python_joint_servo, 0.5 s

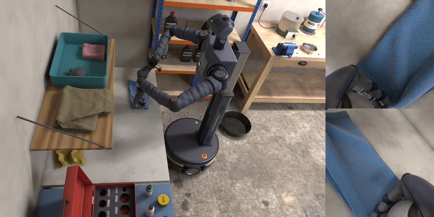R joints 67 49 -95 112 38 -50 54, 504 -140 824, -1 -1 -100, 90 44 -1, 0, tips 10 45 123, 19 43 123, 4 53 126, -13 47 122, -28 48 109. L joints 76 30 -94 85 78 -78 52, 508 114 840, -58 5 -81, -81 7 59, 0, tips 14 -37 125, 22 -52 126, 4 -52 126, -12 -47 121, -27 -49 110. Torso joints 696. Base. Camera 673 1385 2204, -16 -66 -73, -99 9 13
right.servo_j([1.172, 0.862, -1.656, 1.950, 0.658, -0.873, 0.941])
right.gripper.move(0.000)
right.move_thumb(0.010, 0.045, 0.123)
right.move_index(0.019, 0.043, 0.123)
right.move_middle(0.004, 0.053, 0.126)
right.move_ring(-0.013, 0.047, 0.122)
right.move_little(-0.028, 0.048, 0.109)
left.servo_j([1.333, 0.515, -1.640, 1.487, 1.360, -1.360, 0.912])
left.gripper.move(0.000)
left.move_thumb(0.014, -0.037, 0.125)
left.move_index(0.022, -0.052, 0.126)
left.move_middle(0.004, -0.052, 0.126)
left.move_ring(-0.012, -0.047, 0.121)
left.move_little(-0.027, -0.049, 0.110)
torso.move(0.696)
base.move(0.000, 0.000, 0.000)

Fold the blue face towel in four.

right.servo_j([1.171, 0.862, -1.656, 1.949, 0.659, -0.872, 0.941])
right.move_thumb(0.017, 0.063, 0.115)
right.move_index(0.020, 0.036, 0.119)
right.move_middle(0.005, 0.047, 0.123)
right.move_ring(-0.013, 0.047, 0.121)
right.move_little(-0.027, 0.049, 0.109)
left.servo_j([1.314, 0.511, -1.647, 1.480, 1.344, -1.343, 0.915])
left.move_thumb(0.017, -0.064, 0.114)
left.move_index(0.020, -0.038, 0.120)
left.move_middle(0.005, -0.044, 0.122)
